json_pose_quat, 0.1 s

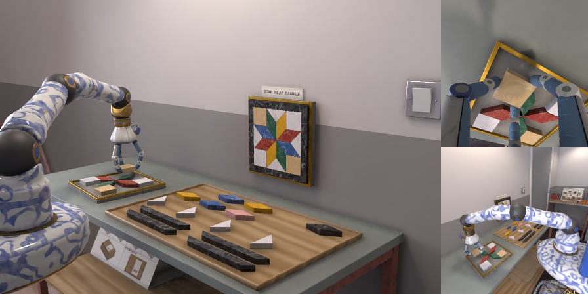R 573 363 52, 0 -1 -100, -12 -99 1, 57, tips 0 -33 146, 32 19 147, -33 19 146. Base. Camera -325 -1110 491, 67 71 -22, 73 -69 -2
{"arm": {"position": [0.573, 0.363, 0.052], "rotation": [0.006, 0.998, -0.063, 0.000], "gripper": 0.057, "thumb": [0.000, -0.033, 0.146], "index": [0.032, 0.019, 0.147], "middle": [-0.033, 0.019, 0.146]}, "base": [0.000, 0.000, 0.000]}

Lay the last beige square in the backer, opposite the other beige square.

{"arm": {"position": [0.575, 0.368, 0.051], "rotation": [0.002, 0.999, -0.054, 0.001], "gripper": 0.042, "thumb": [0.000, -0.027, 0.144], "index": [0.019, 0.013, 0.143], "middle": [-0.020, 0.015, 0.143]}}
